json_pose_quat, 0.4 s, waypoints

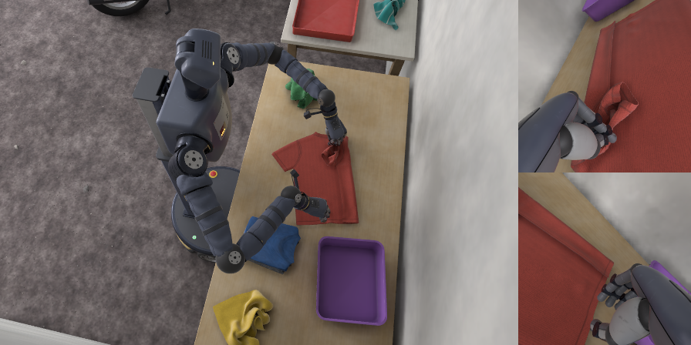R 510 -160 863, 0 0 -100, 98 22 0, 26, tips 15 26 124, 21 68 126, 4 67 125, -12 68 121, -28 70 109. L 530 197 812, 0 0 -100, -65 76 0, 0, tips 12 -50 122, 21 -44 124, 2 -50 125, -12 -47 122, -28 -49 109. Base. Camera 453 -776 2382, -12 44 -89, 98 21 -2
{"right": {"position": [0.510, -0.160, 0.863], "rotation": [0.001, 0.624, 0.781, 0.002], "gripper": 0.026, "thumb": [0.015, 0.026, 0.124], "index": [0.021, 0.068, 0.126], "middle": [0.004, 0.067, 0.125], "ring": [-0.012, 0.068, 0.121], "little": [-0.028, 0.070, 0.109]}, "left": {"position": [0.530, 0.197, 0.812], "rotation": [0.000, -0.348, 0.938, -0.002], "gripper": 0.000, "thumb": [0.012, -0.050, 0.122], "index": [0.021, -0.044, 0.124], "middle": [0.002, -0.050, 0.125], "ring": [-0.012, -0.047, 0.122], "little": [-0.028, -0.049, 0.109]}, "base": [0.000, 0.000, 0.000]}

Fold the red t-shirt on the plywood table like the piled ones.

{"right": {"position": [0.511, -0.160, 0.862], "thumb": [0.015, 0.025, 0.124], "index": [0.021, 0.068, 0.125], "ring": [-0.012, 0.068, 0.122], "little": [-0.027, 0.069, 0.109]}, "left": {"position": [0.518, 0.199, 0.805], "rotation": [0.000, -0.349, 0.937, -0.002], "thumb": [0.019, -0.077, 0.106], "index": [0.018, -0.029, 0.116], "middle": [0.005, -0.039, 0.120]}}
